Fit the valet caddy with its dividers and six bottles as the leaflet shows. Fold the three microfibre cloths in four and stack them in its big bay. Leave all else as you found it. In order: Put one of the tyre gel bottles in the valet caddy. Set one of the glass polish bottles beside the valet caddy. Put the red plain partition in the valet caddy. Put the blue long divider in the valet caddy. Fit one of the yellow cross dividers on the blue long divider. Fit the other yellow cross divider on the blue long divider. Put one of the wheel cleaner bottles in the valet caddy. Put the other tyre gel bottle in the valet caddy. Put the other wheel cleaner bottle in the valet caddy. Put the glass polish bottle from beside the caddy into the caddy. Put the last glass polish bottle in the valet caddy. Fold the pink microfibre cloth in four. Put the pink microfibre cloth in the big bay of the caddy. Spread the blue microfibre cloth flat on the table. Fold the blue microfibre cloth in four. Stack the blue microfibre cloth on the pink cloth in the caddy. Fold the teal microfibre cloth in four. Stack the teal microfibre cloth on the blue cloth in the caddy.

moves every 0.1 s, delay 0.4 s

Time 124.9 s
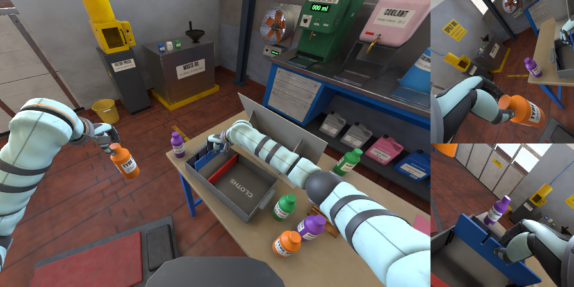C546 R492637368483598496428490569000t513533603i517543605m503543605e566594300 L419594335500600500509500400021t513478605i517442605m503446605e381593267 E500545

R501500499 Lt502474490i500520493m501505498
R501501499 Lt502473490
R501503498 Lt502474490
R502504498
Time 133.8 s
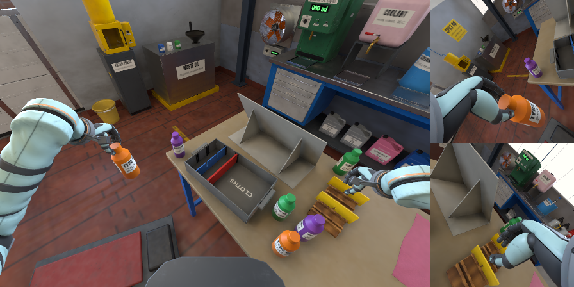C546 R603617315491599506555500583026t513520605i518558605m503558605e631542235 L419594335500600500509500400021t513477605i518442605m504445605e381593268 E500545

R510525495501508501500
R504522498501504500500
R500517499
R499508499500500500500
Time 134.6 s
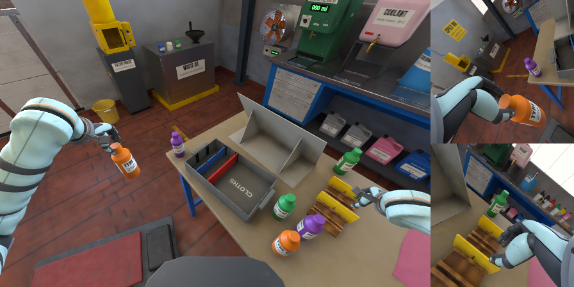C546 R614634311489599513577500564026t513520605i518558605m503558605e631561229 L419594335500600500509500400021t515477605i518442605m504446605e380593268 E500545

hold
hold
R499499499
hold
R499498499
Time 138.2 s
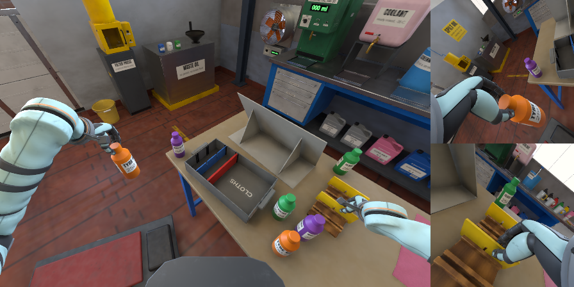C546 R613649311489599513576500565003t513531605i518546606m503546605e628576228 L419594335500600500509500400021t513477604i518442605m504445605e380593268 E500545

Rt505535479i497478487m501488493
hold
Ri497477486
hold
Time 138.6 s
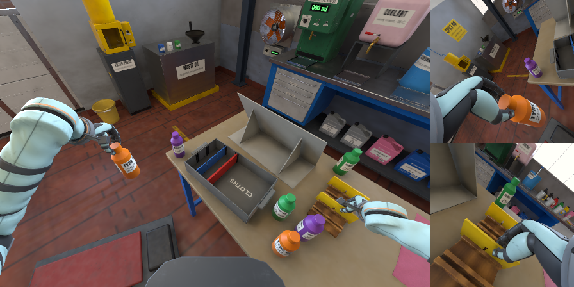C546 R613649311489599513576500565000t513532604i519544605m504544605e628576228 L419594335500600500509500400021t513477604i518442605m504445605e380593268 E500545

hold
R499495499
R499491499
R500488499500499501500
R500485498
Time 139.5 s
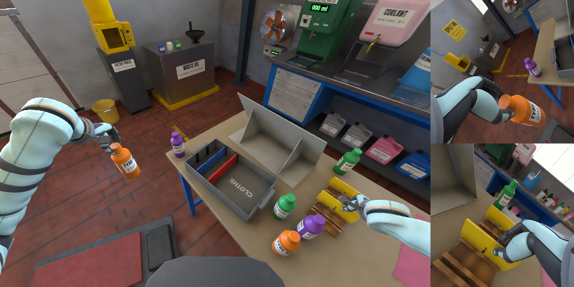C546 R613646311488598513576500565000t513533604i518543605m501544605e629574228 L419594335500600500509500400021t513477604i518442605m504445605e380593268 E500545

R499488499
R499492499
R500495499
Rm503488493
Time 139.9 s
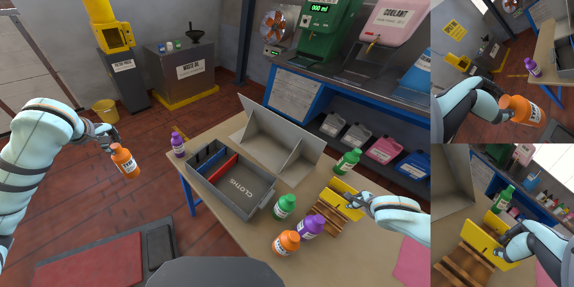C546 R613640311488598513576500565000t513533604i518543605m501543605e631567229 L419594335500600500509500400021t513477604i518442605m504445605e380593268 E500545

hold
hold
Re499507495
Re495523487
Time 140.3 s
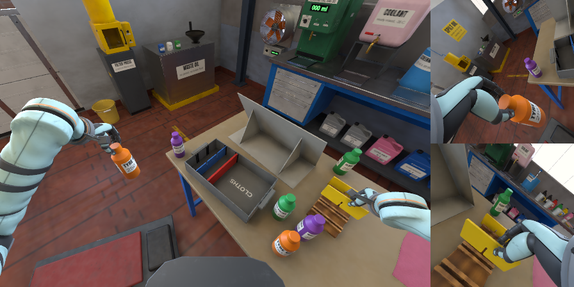C546 R613636311488598513576501565000t513533604i518543605m501543605e631563229 L419594335500600500509500400021t513477604i518442605m504445605e380593268 E500545

Re491534483
Re488537483
Re485539484
R500494499e488528488
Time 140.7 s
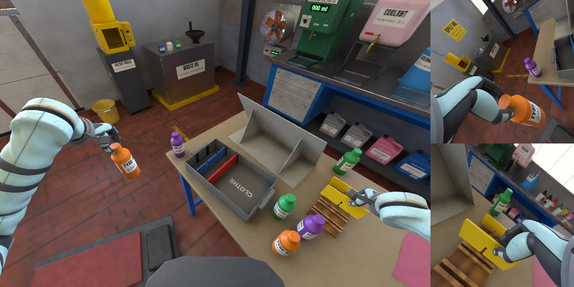C546 R613636311488598513576501565000t513533604i518543605m504544605e630568226 L419594335500600500509500400021t513477604i518442605m504445605e380593268 E500545

R499486499e496508496
R499478500e503492501
R499470501e507484503
R498465500e508480504
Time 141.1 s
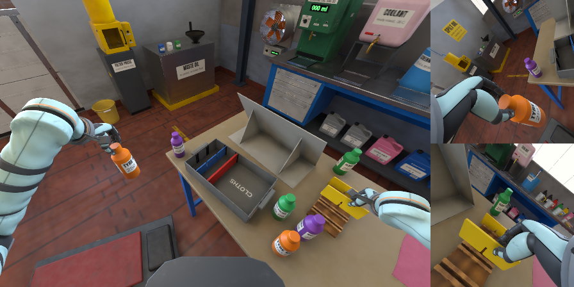C546 R613636311488598513576501565000t513533604i518543605m504544605e626580221 L419594335500600500509500400021t513477604i518442605m504445605e380593268 E500545

R497463500501499499500e508477504
R492465502500496499500e508477506
R485470504500491500500
R479477505500488499500
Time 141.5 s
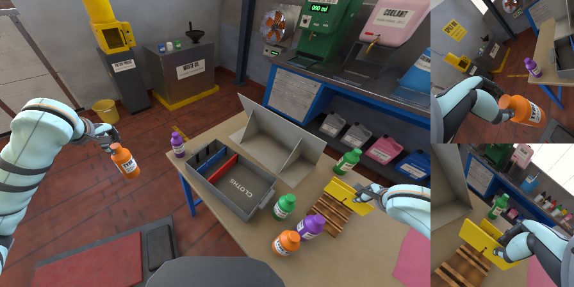C546 R612627312488598513576500565000t513533604i518543605m504544605e626579220 L419594335500600500509500400021t513477604i518442605m504445605e380593268 E500545

R476484506499486499500
R475491506499485499500
R474494506500485499500
R472495507500485500500
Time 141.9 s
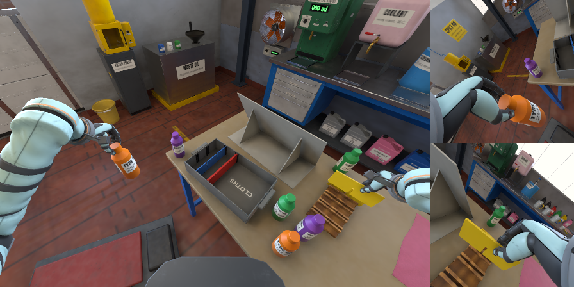C546 R607612313488599512569499572000t513533604i518543605m504544605e630568224 L419594335500600500509500400021t513477604i518442605m504445605e380593268 E500545

R468495508499486500500
R465495510499489500500e500502530
R465496511500493500500
R465498511500496500500
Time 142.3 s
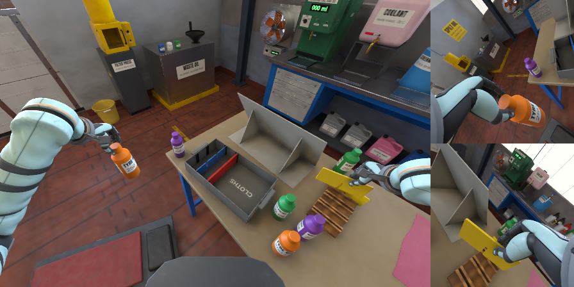C546 R598609316488599509554499584000t513533604i518543605m504544605e631566229 L419594335500600500509500400021t513477604i518442605m504445605e380593268 E500545

R464498511500497501500
R464498511
R464498511501498501500
R465498512
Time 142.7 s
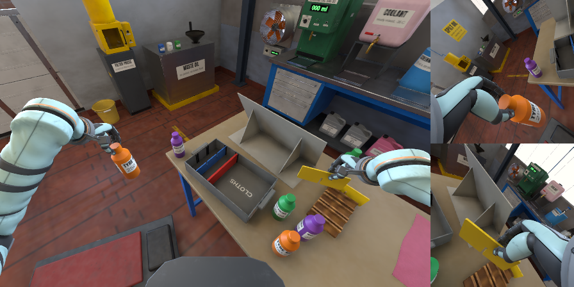C546 R583607320488599506539500592000t513533604i518543605m504544605e631567242 L419594335500600500509500400021t513477604i518442605m504445605e380593268 E500545

R466498513
R466499514500501500500
R467501516500503501500
R468501518501505501500e469516534
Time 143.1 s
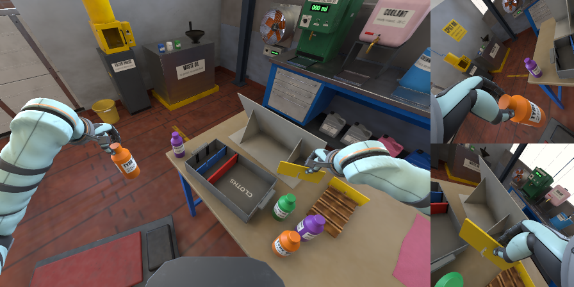C546 R565607327487599505535500594000t513533604i518543605m504544605e623578263 L419594335500600500509500400021t513477604i518442605m504445605e380593268 E500545

R469501518501506501500
R470502518501506501500
R470502519501507501500
R470502519501507502500
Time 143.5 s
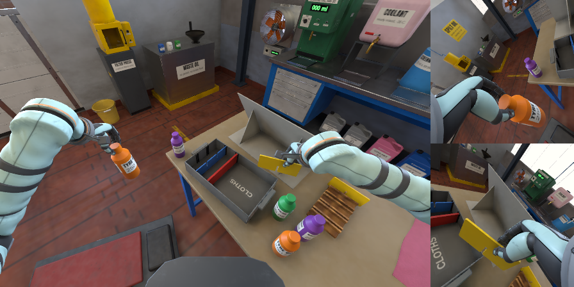C546 R550608334487599506538500592000t513533604i518543605m504544605e611584280 L419594335500600500509500400021t513477604i518442605m504445605e381593268 E500545

R470503519501506502500
R471504519501506501500t506534479m500488493
R472505520501506501500
R473506521501506501500
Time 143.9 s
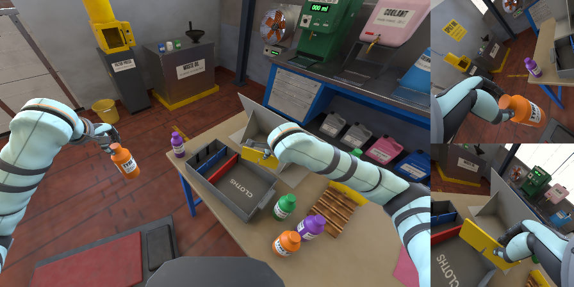C546 R538609342487599507547500588000t513533604i518543605m504544605e599586290 L419594335500600500509500400021t513477604i518442605m504445605e381593267 E500545

R474507521501506501500
R474508522501506501500
R475508522501506500500
R475509522501506500500
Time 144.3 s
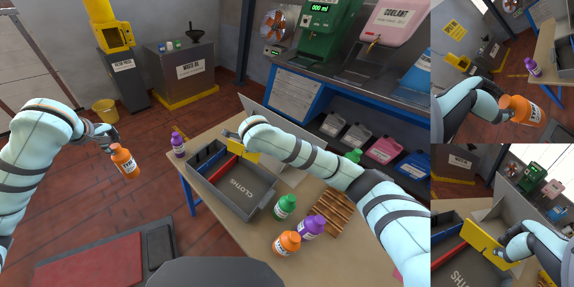C546 R524612351486599509555500584000t513533604i518543605m503544605e584588299 L419594335500600500509500400021t513477604i518442605m504445605e381593267 E500545

R475510522501506501500
R480513519501505501500
R488518512
R495520505500501501500
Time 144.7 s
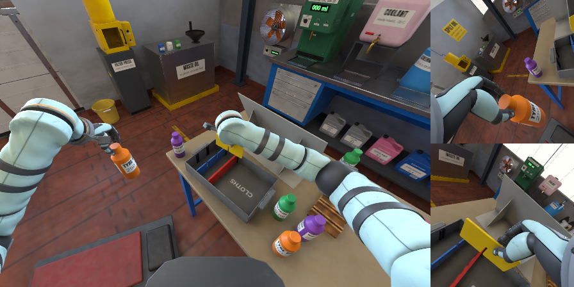C546 R511617363488599511564499577000t513533604i518543605m502544605e564586305 L419594335500600500509500400021t513477604i518442605m504445605e381593267 E500545

R500517501
R502511499
R502505499
hold
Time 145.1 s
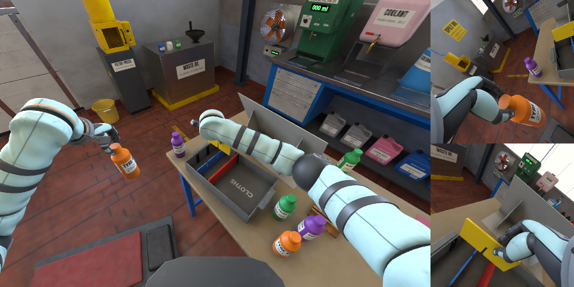C546 R503623370488599512568499573000t513533604i518543605m502544605e555585306 L419594335500600500509500400021t513477604i518442605m504445605e381593267 E500545

hold
hold
hold
hold
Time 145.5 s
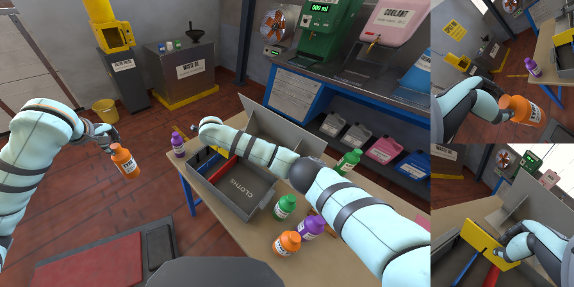C546 R502629371488599512568500573000t513533604i518543605m502544605e554586306 L419594335500600500509500400021t513477604i518442605m504445605e381593267 E500545

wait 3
R502498498
hold
hold
R502499499
R501500500501500500500
R501501500
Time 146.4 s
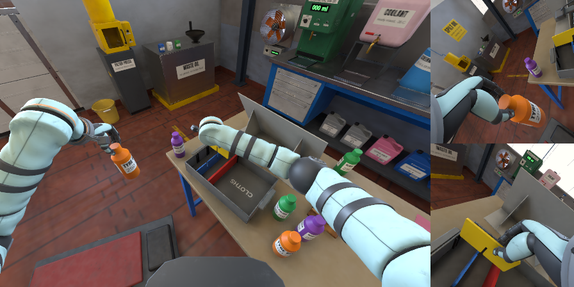C546 R502629371488599512568500573000t513533604i518543605m502544605e554586305 L419594335500600500509500400021t513477604i518442605m504445605e381593267 E500545

R501502500
R501502500500499499500
R501502500
R501502500
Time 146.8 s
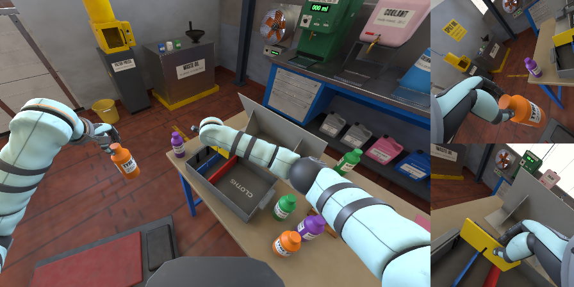C546 R502629371488598512568499573000t513533604i518543605m502544605e554586305 L419594335500600500509500400021t513477604i518442605m504445605e381593267 E500545

R501502500501500500500
hold
R502500499
R502499499500499500500
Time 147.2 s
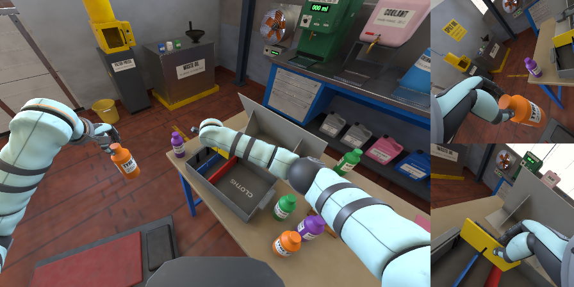C546 R502631372489599512568499574000t513533604i518543605m502544605e553587305 L419594335500600500509500400021t513477604i518442605m504445605e381593267 E500545

hold
hold
hold
hold
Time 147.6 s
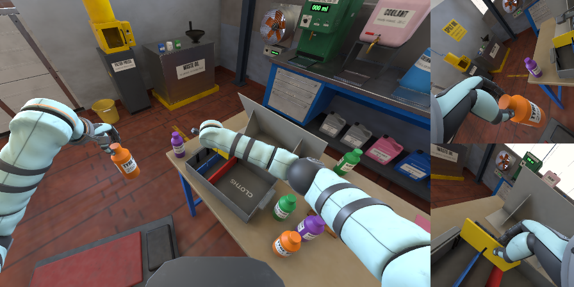C546 R503632372489599513567498574000t513533604i518543605m502544605e553587305 L419594335500600500509500400021t513477604i518442605m504445605e381593267 E500545

R501499498
R500500498500501500500 Lt503480493i498518494m500504497
R500501499
R501501499t505533479m502487493
R501501499 Lt502476491i500520493m501505498
R501501499 Lt502473490i500521492m501506498
R500501499 Lt502472489i500522492m501507498
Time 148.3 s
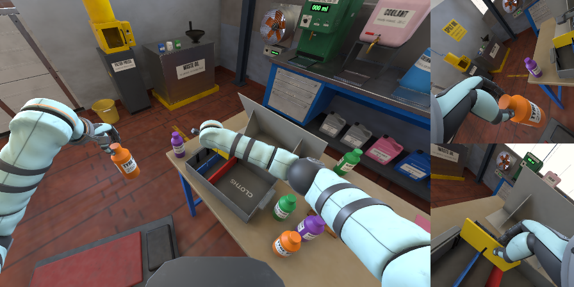C546 R502633372489599513567498574000t513533604i518543605m502544605e553587305 L419594335500600500509500400021t513477604i518442605m504445605e381593267 E500545

R500501499
R500501499 Lt502473489
R500502499 Lt502475491m500506498
R500502499 Lt502476492i498520493m500505498
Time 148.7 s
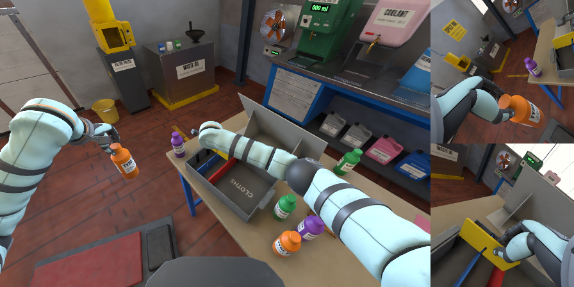C546 R502634372489599513568498574000t513534604i518544605m504544605e552587305 L419594335500600500509500400021t514477604i518442605m504445604e381593267 E500545

R500502500 Lt502477492
R500502500 Lt502478493i498518494
R499502500500500500500 Lt502480493i498517494m500504498
R499502500 Lt502480494
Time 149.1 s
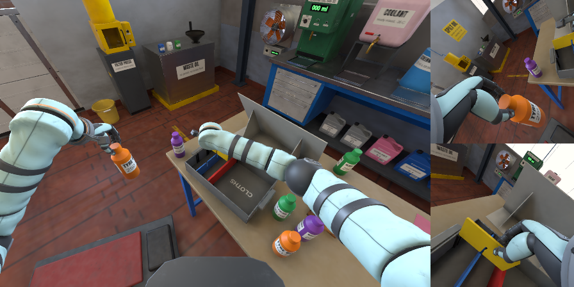C546 R502635372489599513568498574000t513534604i518543605m504544605e552587305 L419594335500600500509500400021t514477604i519442605m504446604e381593268 E500545

R499502499 Lt502481494i499517495
Lt502478492i500518494
Lt502476491
R498500500 Li500519494m501505499
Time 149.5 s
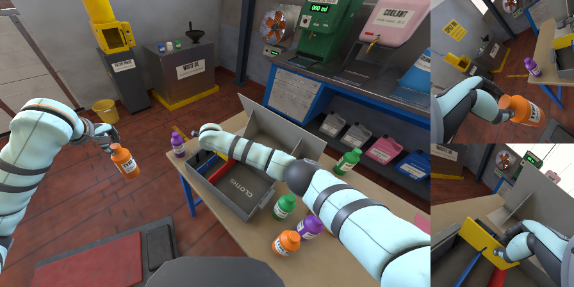C546 R502636373489599513568498573000t512534603i518543605m504544605e551588305 L419594335500600500509500400021t513477605i517442605m504446604e380593268 E500545

Lt502475491i500520493m501506498
hold
Lt501475491
Lt501477492m501505498
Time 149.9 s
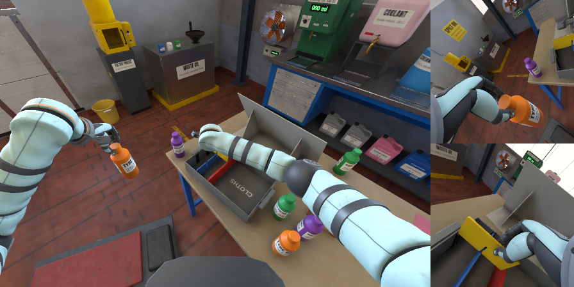C546 R502636373489599513568498573000t512534603i518543605m504544605e551588305 L419594335500600500509500400021t514477605i517442605m503446604e381593268 E500545

Lt501478492i499519493
Lt501479493i499518494m500504498
hold
R499500499 Lt502478492
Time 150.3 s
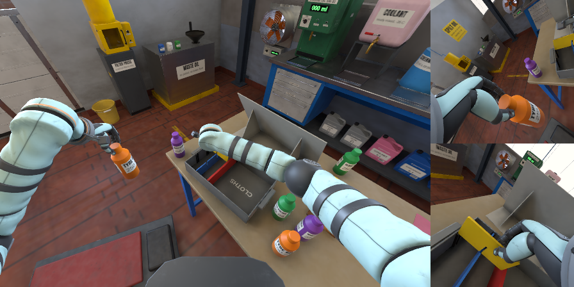C546 R502636373489599513568498573000t512534603i518543605m504544605e551588305 L419594335500600500509500400021t513477605i517442605m504445605e380593268 E500545

Lm501505498
R499499499
R499499499499500499500 Lt502476491i500519493
hold
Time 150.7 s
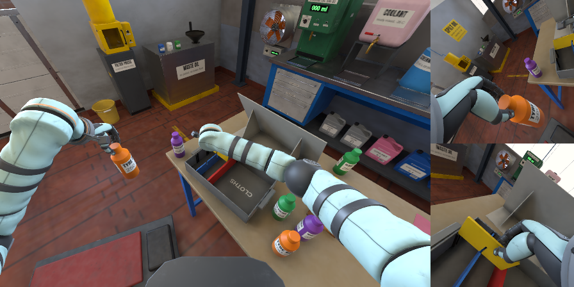C546 R502636373489599513568498573000t512534603i518543605m504544605e551588305 L419594335500600500509500400021t513477605i517442605m504445604e380593268 E500545

R499499499499500499500 Lt502475491i500520493
R499500500498500498500
R499500500
R499499500499500499500
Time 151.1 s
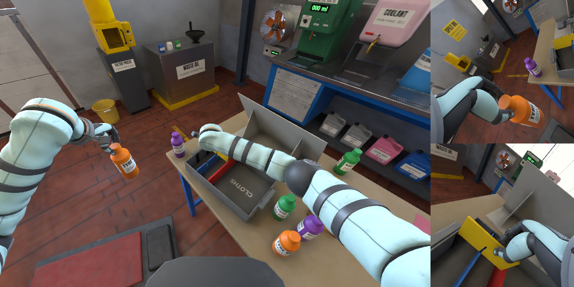C546 R502636372490599513568498573000t512534603i518543605m504544605e551588305 L419594335500600500509500400021t513477604i517442605m504445604e381593268 E500545

Rt507533480i498477486m501486491 Lt504476491
Lt505477492
hold
R499500500
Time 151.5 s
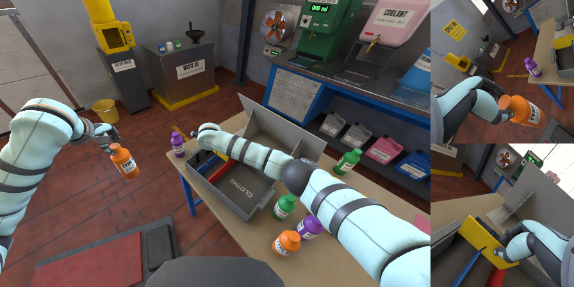C546 R502636372492599511568498573000t512534603i518543605m504544605e550587305 L419594335500600500509500400021t511477604i519442605m504445604e381593268 E500545

hold
hold
hold
R499499499e499496502
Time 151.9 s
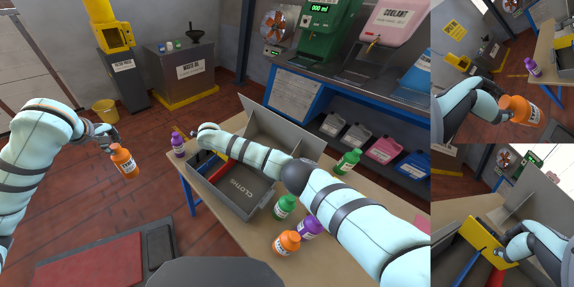C546 R502636372493599510568498573000t513534604i517543605m503544605e549587305 L419594335500600500509500400021t512477604i519442605m504445604e381593268 E500545

hold
R500498499499500500500
R501497499
R501497499
R502496498
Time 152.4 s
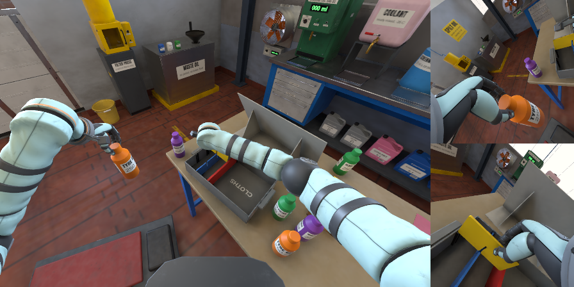C546 R502636372493599510568497573000t513534604i517543605m503544605e549586306 L419594335500600500509500400021t512477605i519442605m504445604e381593268 E500545

R502495498 Lt505477492i497519494m500504499
R502494498
hold
R501496499 Li500518494
